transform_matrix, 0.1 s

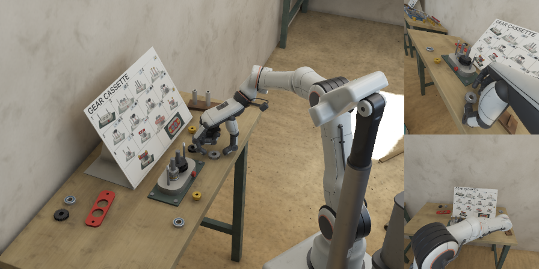R 560 87 15, -17 24 -96, 42 90 15, 32, tips 22 29 159, 22 104 161, 9 62 105, -14 57 94, -30 55 84. Base. Camera -624 947 1246, 65 -44 -62, -57 -82 -1
matrix: -0.892 0.417 -0.173 0.560 0.373 0.897 0.236 0.087 0.254 0.147 -0.956 0.015; gripper: 0.032; thumb: 0.022 0.029 0.159; index: 0.022 0.104 0.161; middle: 0.009 0.062 0.105; ring: -0.014 0.057 0.094; little: -0.030 0.055 0.084
base: 0.000 0.000 0.000

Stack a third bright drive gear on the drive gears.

matrix: -0.892 0.417 -0.173 0.560 0.373 0.897 0.237 0.088 0.254 0.147 -0.956 0.008; gripper: 0.025; thumb: 0.022 0.034 0.158; index: 0.022 0.100 0.160; middle: 0.009 0.062 0.104; ring: -0.014 0.057 0.093; little: -0.030 0.056 0.084
